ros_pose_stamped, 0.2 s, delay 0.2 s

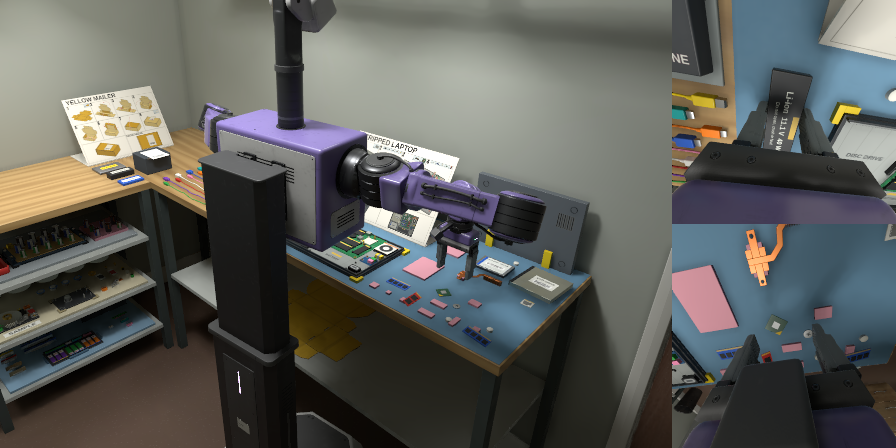R 338 -320 82, 0 0 -100, -8 -100 0, 77. L 475 316 20, -1 0 -100, -10 -99 0, 45. Base. Camera -841 -836 840, 70 55 -45, 62 -78 1
right_pose: {position: {x: 0.3385, y: -0.3197, z: 0.0824}, orientation: {x: -0.999, y: 0.041, z: -0.001, w: 0.000}}
right_gripper: {position: 0.0769}
left_pose: {position: {x: 0.4752, y: 0.3160, z: 0.0201}, orientation: {x: -0.999, y: 0.051, z: 0.003, w: 0.001}}
left_gripper: {position: 0.0455}
base: {forward: 0.0000, left: 0.0000, turn_left: 0.000}

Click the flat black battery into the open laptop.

right_pose: {position: {x: 0.3384, y: -0.3198, z: 0.0825}, orientation: {x: -0.999, y: 0.041, z: -0.001, w: 0.000}}
left_pose: {position: {x: 0.4364, y: 0.2687, z: 0.0665}, orientation: {x: -0.996, y: -0.090, z: 0.002, w: 0.000}}
left_gripper: {position: 0.0350}
